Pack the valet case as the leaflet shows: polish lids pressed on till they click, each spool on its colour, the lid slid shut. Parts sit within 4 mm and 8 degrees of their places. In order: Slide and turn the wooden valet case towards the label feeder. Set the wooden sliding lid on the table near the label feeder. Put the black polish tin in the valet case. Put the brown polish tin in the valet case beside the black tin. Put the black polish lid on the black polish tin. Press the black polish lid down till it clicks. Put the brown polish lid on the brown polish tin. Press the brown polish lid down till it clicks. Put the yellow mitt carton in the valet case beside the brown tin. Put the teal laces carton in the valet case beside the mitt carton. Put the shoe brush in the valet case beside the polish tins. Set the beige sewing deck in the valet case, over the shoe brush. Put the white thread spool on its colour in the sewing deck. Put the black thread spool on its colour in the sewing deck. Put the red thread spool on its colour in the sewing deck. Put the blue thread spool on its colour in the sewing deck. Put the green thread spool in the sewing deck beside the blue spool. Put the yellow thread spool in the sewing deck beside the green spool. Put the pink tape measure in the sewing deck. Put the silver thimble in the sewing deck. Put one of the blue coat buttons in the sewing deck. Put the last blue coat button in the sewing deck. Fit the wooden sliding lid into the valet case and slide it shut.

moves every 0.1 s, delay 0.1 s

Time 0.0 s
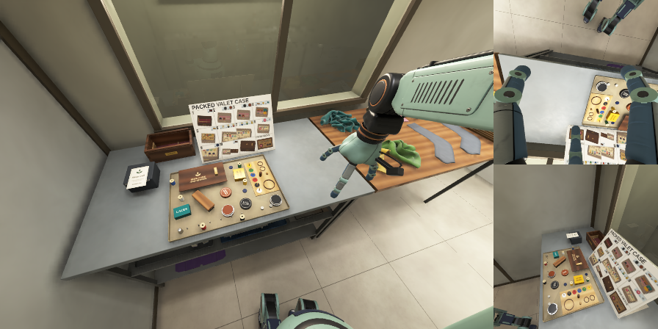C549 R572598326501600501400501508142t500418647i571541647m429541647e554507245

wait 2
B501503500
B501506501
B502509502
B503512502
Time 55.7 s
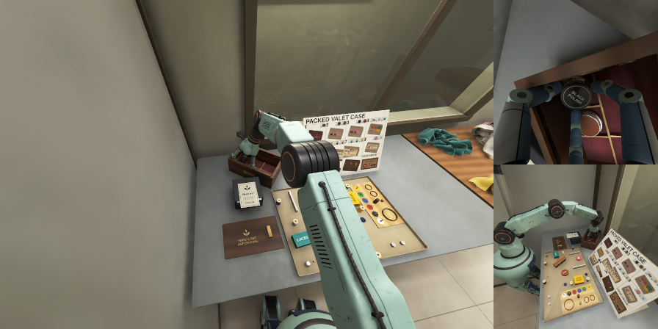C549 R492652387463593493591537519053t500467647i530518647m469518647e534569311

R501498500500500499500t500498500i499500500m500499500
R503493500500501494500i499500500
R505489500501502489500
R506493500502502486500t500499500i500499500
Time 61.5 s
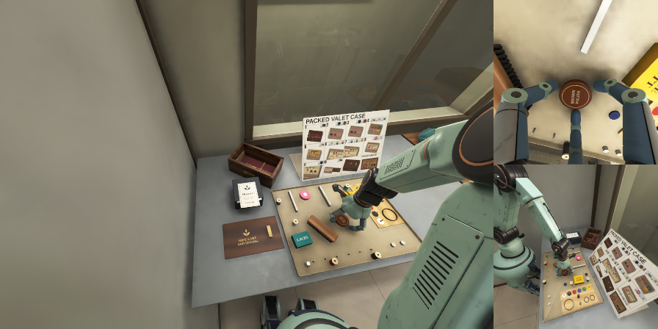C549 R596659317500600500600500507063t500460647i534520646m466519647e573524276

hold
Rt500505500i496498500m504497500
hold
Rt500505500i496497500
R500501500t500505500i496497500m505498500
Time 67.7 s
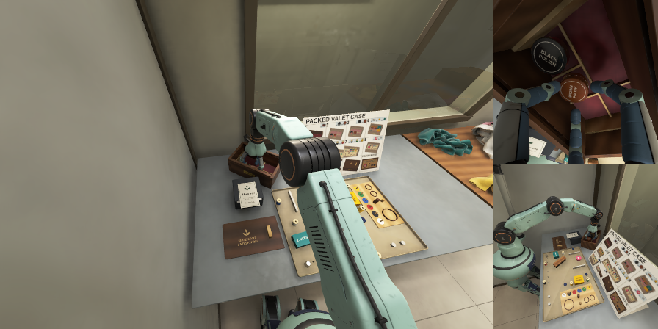C549 R507651380495599486600506502054t500465647i530517646m469517646e532564308

R514500498509500490500
R510504498506500492500i501501500
R505506499503500496500
R502506500
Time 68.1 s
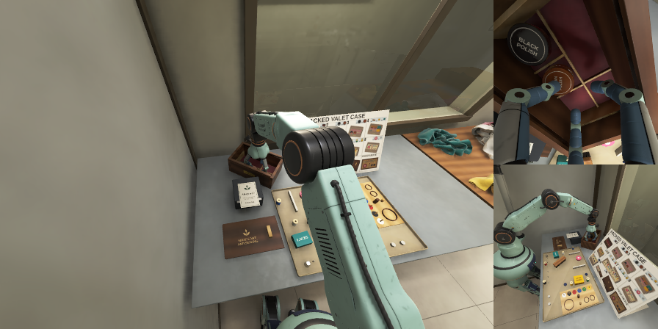C549 R513650379508600499600492502054t500465647i530517646m469517646e532554304

R501507500
R500508500
hold
R501506500
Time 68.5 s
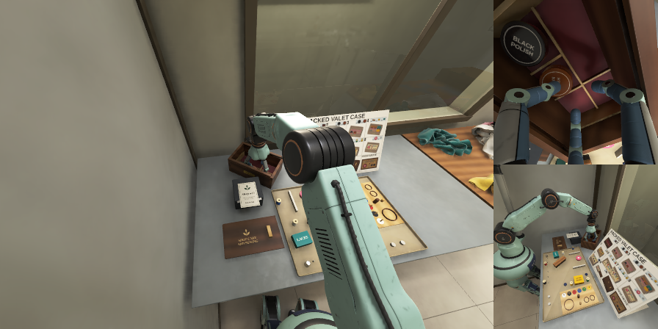C549 R513652380508600500600492501054t500466646i531518646m469517646e532554304

Rt500498501
hold
R501504500t500490501i505503500m494504500
R501493500t500485501i508505500m492505500
R500479500t500484501i507504500
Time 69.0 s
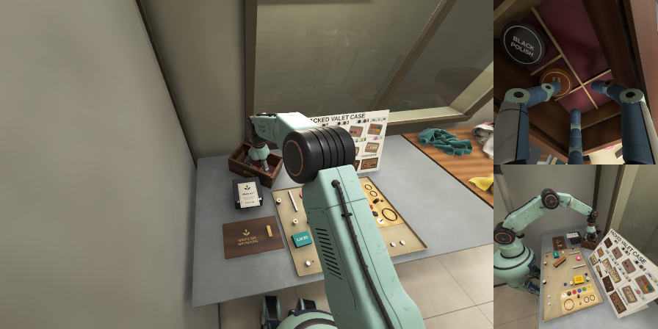C549 R514652380508600500600492502056t500465646i532518646m469518646e532554304

R499461501t500493500
R503454499500499500500t500501500
R517467494500496500500t500504500
R531483489500493500500
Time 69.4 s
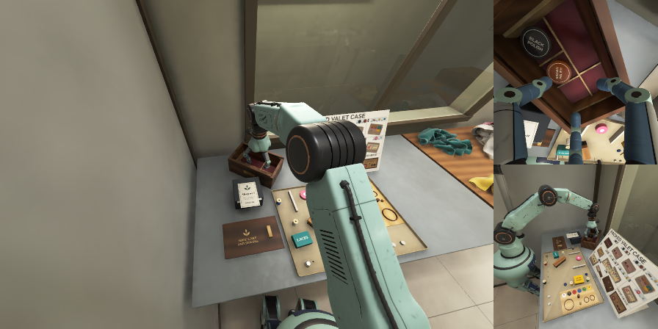C549 R514637379508600500600492502075t500452647i538522646m462522646e533548300

R541494485500492501500
R548499483500491501500
R549501483500490501500
R548502483500490501500
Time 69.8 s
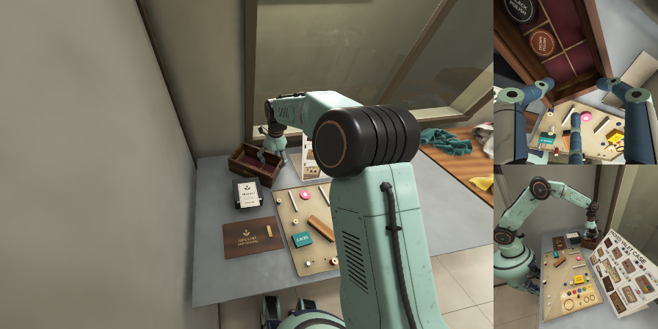C549 R531633373507600502599493514073t500455647i538522646m462522646e542537294

R549502483500490501500
R549502482501489501500
R548502483501490501500
R549501482500490500500
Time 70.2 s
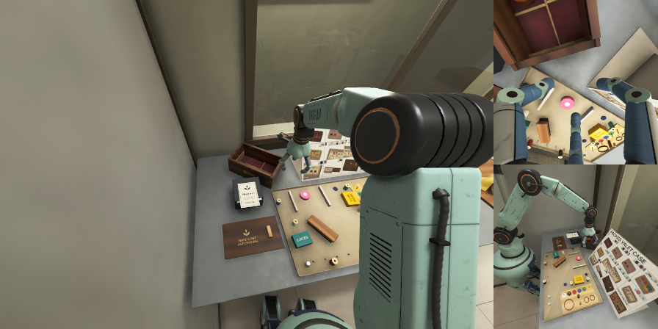C549 R553634366505600504595494530073t500455647i538522646m462522646e552530287

R548501483500490500500
R548502483501490500500
R548502483501490500500
R549502483501490500500
